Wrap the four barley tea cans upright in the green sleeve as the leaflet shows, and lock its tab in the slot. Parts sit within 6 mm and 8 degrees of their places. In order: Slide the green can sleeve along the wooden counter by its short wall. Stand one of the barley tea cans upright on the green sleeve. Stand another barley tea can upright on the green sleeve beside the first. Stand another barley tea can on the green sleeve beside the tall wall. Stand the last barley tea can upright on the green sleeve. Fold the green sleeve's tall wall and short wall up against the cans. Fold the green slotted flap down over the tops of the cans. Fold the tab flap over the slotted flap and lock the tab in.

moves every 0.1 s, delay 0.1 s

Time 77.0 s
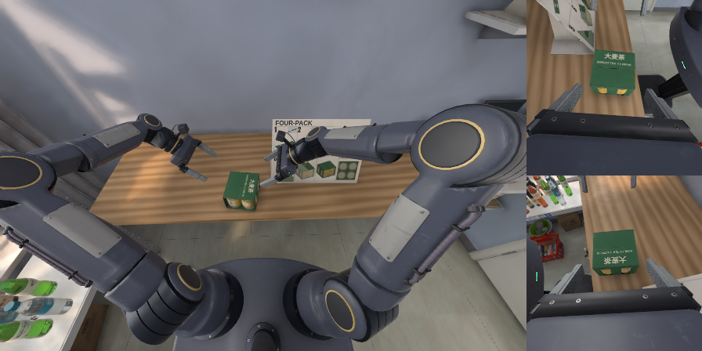C552 R502627353430571508512500599110e567537291 L452627358570571491488500401110e397559291 E500553

hold
hold
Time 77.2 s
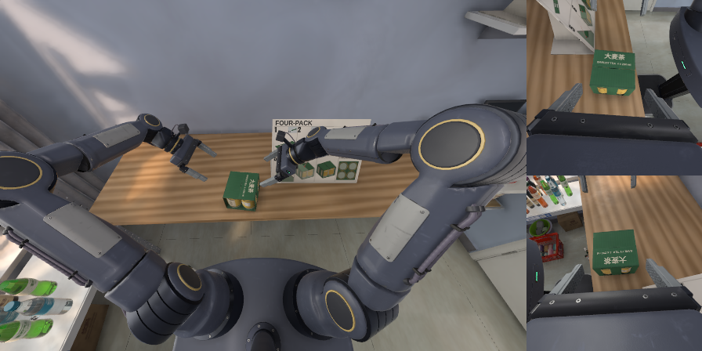C552 R502627353430571508512500599110e567537291 L452627358570571491488500401110e397559291 E500553

done
